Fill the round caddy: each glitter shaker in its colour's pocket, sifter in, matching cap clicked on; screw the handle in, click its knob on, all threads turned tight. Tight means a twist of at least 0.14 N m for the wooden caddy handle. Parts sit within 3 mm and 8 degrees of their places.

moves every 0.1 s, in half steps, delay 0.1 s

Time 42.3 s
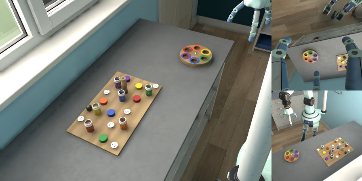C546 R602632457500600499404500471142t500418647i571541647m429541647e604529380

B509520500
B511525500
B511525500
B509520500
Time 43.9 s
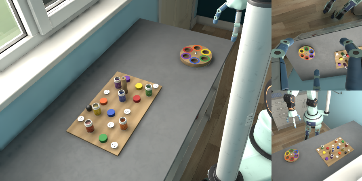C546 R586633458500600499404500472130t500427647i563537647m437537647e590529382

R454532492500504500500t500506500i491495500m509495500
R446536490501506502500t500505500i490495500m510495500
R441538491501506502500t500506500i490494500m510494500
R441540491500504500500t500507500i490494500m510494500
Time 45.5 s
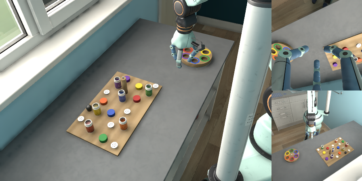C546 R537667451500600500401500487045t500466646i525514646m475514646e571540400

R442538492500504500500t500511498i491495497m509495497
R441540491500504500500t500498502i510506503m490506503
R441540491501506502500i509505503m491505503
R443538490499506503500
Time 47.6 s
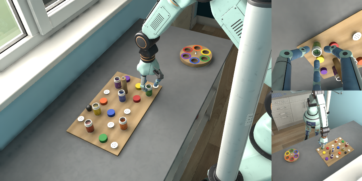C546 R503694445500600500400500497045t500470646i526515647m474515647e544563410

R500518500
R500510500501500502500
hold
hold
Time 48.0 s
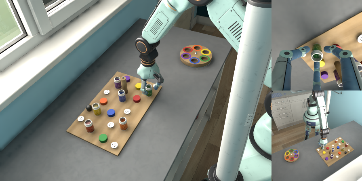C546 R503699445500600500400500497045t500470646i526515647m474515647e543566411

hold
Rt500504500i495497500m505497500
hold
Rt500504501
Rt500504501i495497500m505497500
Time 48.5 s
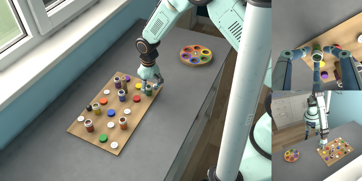C546 R503699445500600500400500497039t500472646i524514647m476514647e543566411

Rt500505500i495497500m505497500
Rt500506500i495497500m505497500
Rt500506499i499499499m501499499
Rt500504498i495497497m505497497
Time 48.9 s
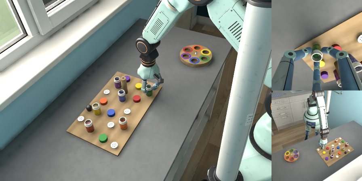C546 R503699445500600500400500497030t500477647i520511647m480511648e543566411

Rt500507497i489494495m511494495
Rt500511495i484491492m516491492
R500490500
R503474501t500511495i485492493
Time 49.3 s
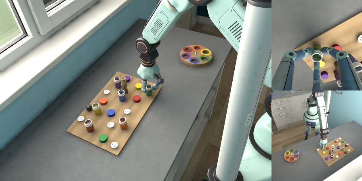C546 R503699445500600500400500497028t500478647i519511646m481511647e543566411

R518464510500498500500m515492493
R542462531500496500500
R564466550500496500500
R579478560499494498500
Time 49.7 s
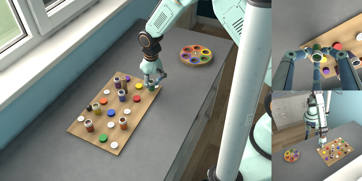C546 R508692448499600500400499496027t500479646i519511646m481511646e547561411

R586488563499494498500
R590492566502494499500
R590496566502494499500
R590498566500494500500
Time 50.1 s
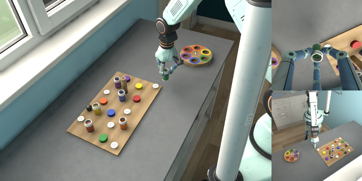C546 R526688462500600500400500492027t500479646i519511646m481511646e558559416

R590500566499494498500
R590502566501494497500
R590502566502494499500
R590502566502494499500
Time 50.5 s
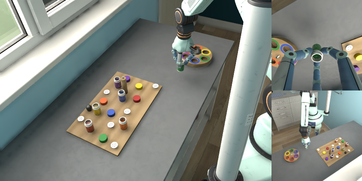C546 R545688476500600500401500487027t500479646i519511646m481511646e568561423

R588502567502494499500
R588502567502494499500
R585502561502494499500
R575502553501494497500
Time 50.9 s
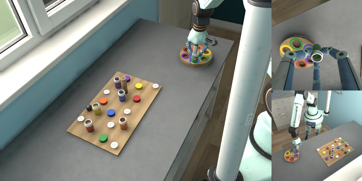C546 R567689492499600500402499482027t500479646i519511646m481511646e580567431

R558500543
R538500529500498500500
R521500516
R509502507
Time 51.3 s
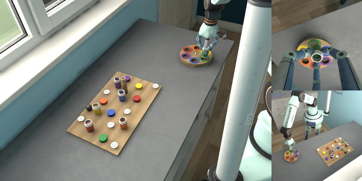C546 R577689500500600500402499479027t500479646i519511646m481511646e584571433

R501500502502500499500
hold
hold
R497510499
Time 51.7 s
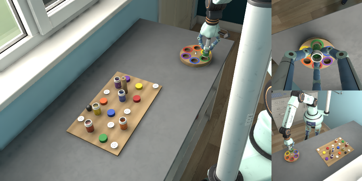C546 R579689501500600500402500479027t500479646i519511646m481511646e585571434

R496522500501500502500
R498528501i485493493m516493493
R500530500
R500528500
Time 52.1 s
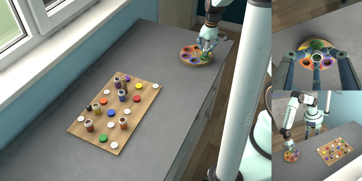C546 R578693501499600501402499479027t500479646i519511646m481511646e585573435

R500522500
R500514500
R500510500
hold
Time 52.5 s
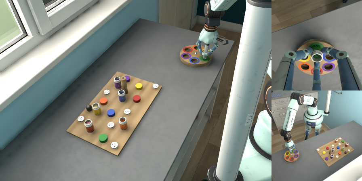C546 R578698501499600501402499479027t500479646i519511646m481511647e584576437

hold
R500502500t500507497i488495495m512495495
Rt500503499i496498499m504498499
Rt500499500i501500500m499501500
Rt500497500i503502500m497502500
Rt500495500i504502500m496502500
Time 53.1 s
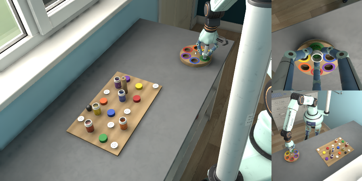C546 R578698501499600501402499479030t500478647i520512647m480512647e584577437

Rt500491500i507504500m493504500
Rt500493500m495503500
Rt500496500i504502500
R500496500i501500500m499500500
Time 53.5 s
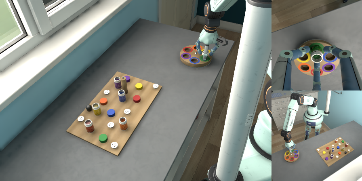C546 R578699501499600501402499479045t500469646i526515647m474515647e584577437

R500482500
R496464498
R482448492
R461438486500502500500
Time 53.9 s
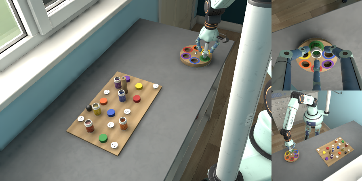C546 R577693500499600501402499479045t500469647i527515647m474515647e584574435

R435444476500504500500
R415460469500504500500
R401474465500504500500
R397484463497504499500
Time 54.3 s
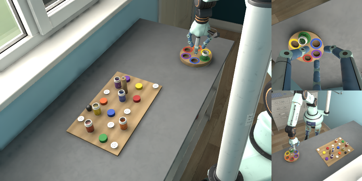C546 R559682494499600502402500482045t500469647i526515647m474515647e576564428

R397490463498504501500
R400494464498506501500
R399496462
R397496463500504500500
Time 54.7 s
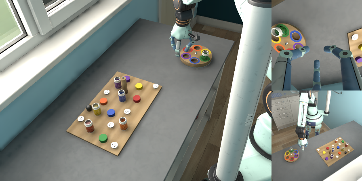C546 R540680487500600501401500485045t500469647i526515647m474515647e568563424

R397496463501504502500
R396496461499504503500
R399496462498504501500
R400494464500504500500
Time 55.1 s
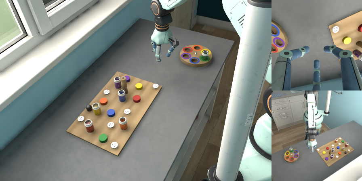C546 R514679478500600501401500488045t500469647i526515647m474515647e554565419

R397496463500504500500
R397496463498504501500
R400498464499504503500
R397500463499504503500
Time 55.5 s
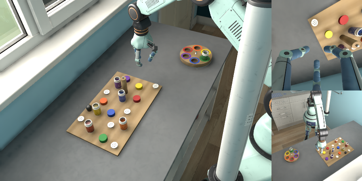C546 R495679471500600500400501491045t500469647i526515647m474515647e546569417

R399508462500504500500
R404518463500504500500
R417528470498504501500
R437536476499504503500
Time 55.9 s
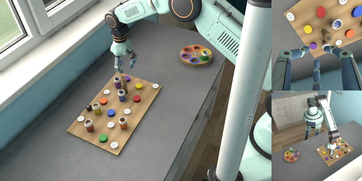C546 R471682462501600500400501495045t500469647i526515647m474515647e531582413

R462536487
R483530494
R495516499
R500506500500500500500
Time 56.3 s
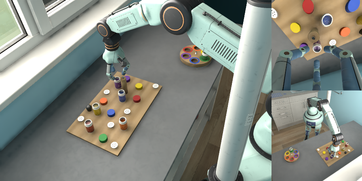C546 R466688460500600500400500496045t500469647i526515647m474515647e528588412

hold
hold
R500514500
R498528501
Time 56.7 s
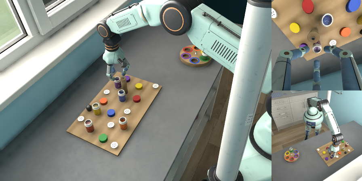C546 R466689460500600500400500496045t500469647i526515647m474515647e528588412

R498540501
R498544501
R501534502
R501524502
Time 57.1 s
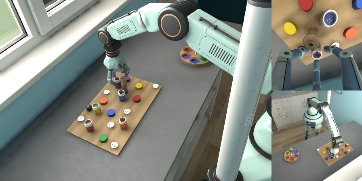C546 R466697461500600500400500496045t500469647i526515647m474515647e527593413

R500510500
hold
hold
Rt500505500i495498500m505497500
hold
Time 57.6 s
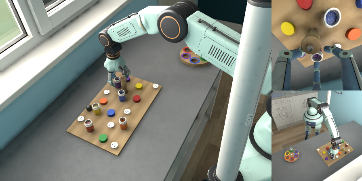C546 R466699461500600500400500496045t500469647i526515647m474515647e526595413

Rt500505500i495497500
Rt500505500i495497500m505497500
Rt500505500i495497500m505497500
Rt500505500i495497500m505497500
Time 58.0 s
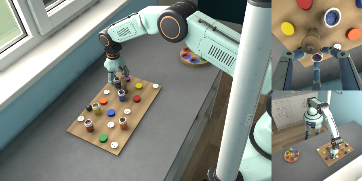C546 R466699461500600500400500496034t500475646i521512647m479512647e526595413

Rt500501500i498499499m502499499
Rt500504498i493496497m507496497
R500502500t500508496i488493494m512493494
Rt500511495i485492492m515492492
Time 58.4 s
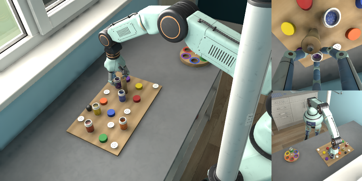C546 R466699461500600500400500496029t500477647i519511647m480511647e526595413

R500492500i486492493
R500476500m514492493
R508458505
R520442511
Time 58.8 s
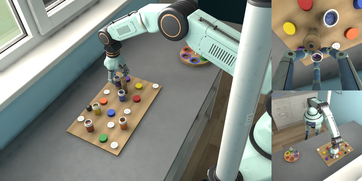C546 R466694461500600500400500496027t500478646i519511646m481511646e527592413

R538436522500498500500
R558444531500496500500
R573456538500494500500
R585466545499494498500
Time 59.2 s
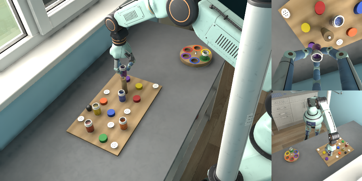C546 R476683466500600501400500494027t500478646i519511646m481511646e533582414

R588476548499496498500
R588484548499496498500
R592488550500496500500
R592494550500496500500
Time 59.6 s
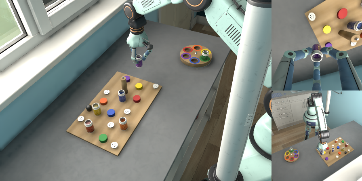C546 R495679476500600500400500490027t500478646i519511646m481511646e543574418

R588496548501494497500
R589498550501494497500
R588500548
R591500549500496500500
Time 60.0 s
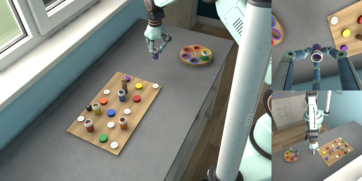C546 R515678487500600500401500486027t500478646i519511646m481511646e553571423

R589502550500494500500
R589504550502496499500
R591504549501496497500
R590506547501494497500
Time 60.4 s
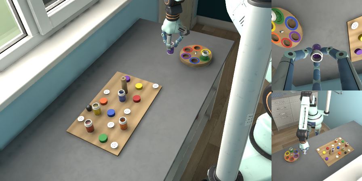C546 R535678498500600500401500483027t500478646i519511646m481511646e563571428

R581510543
R570512540500496500500
R551514528
R533514517
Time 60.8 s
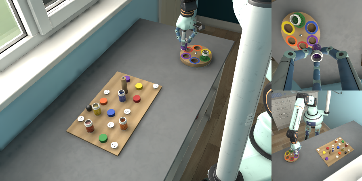C546 R552681507500600500402500480027t500478646i519511646m481511646e571575433

R517512509
hold
R500502500
R500500500
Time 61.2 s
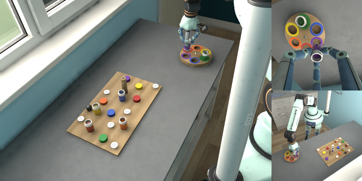C546 R555683508500600500402500480027t500478646i519511646m481511646e574577435

hold
R500506500
R500518500502500499500
R499530498
R499542498
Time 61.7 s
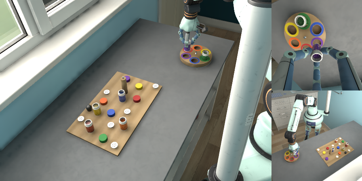C546 R555685508500600501402501480027t500478646i519511646m481511646e573578435

R500546500
R500542500
R500534500
R500526500m513492494
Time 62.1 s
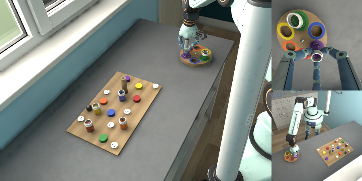C546 R555695508501600501402501480027t500478646i519511646m481511646e573583437

R500522500
R500514500
R500508500
hold
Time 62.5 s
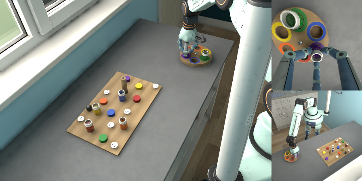C546 R555699508500600501402501480027t500478646i518511646m481510646e572586439

hold
Rt500505498i493496497m507496497
Rt500499500i500499500m501500500
Rt500498500i502501500m498501500
Rt500496500i504502500m496502500
Rt500493500i507504500m493504500
Rt500493500i507504500m493504500
Rt500496500i504503500m496503500
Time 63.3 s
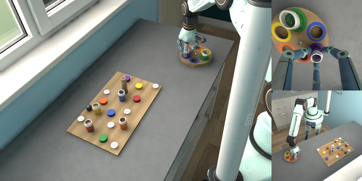C546 R555699508500600501402501480036t500473646i522512646m477512647e572586439

hold
R500492500
R500476500
R489458490
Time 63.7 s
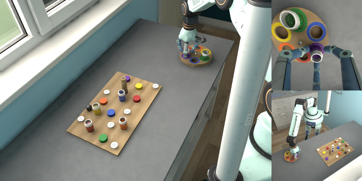C546 R555698508500600501402501480045t500469646i526515646m473515647e572586438

R472442477
R451446459500502500500
R435460445
R423474436
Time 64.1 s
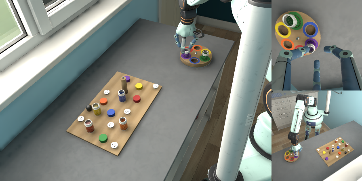C546 R549688503500600501402501480045t500469646i526515646m473515647e570576434

R419480434500502500500
R418482432
R420482431498502501500
R421484433
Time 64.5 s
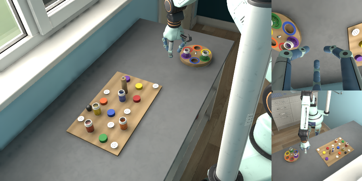C546 R532683489501600502402501482045t500469646i526515646m473515647e562568425

R419484434498502501500
R418484432
R417482430
R421482433498502501500
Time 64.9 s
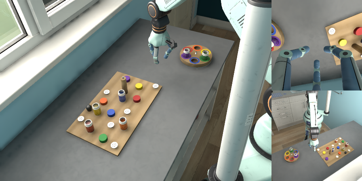C546 R514679474501600501401501483045t500469646i526515646m473515647e554563417

R421482433
R421484433498502501500
R421484433
R419484434
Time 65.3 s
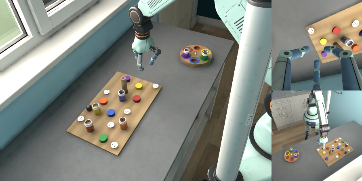C546 R497675459501600501401501484045t500469646i526515646m473515647e547561410

R419488434498502501500
R429506438
R434528443
R450548458
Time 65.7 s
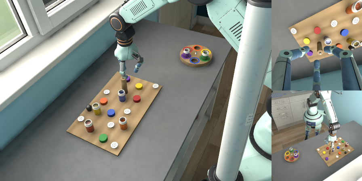C546 R480673445501600501401501486045t500469646i526515646m473515647e538562403

R467562475499502503500
R484558489
R495544496
R499524498
